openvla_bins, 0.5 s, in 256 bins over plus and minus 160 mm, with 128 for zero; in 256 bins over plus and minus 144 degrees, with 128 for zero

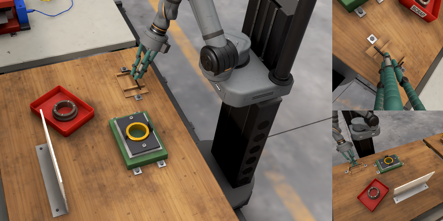R -120 -147 1721, -43 80 43, -79 -10 -61, 24. Base. Camera 1209, 6 -68 -73

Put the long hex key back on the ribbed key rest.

126 93 85 128 128 128 170 128 128 128
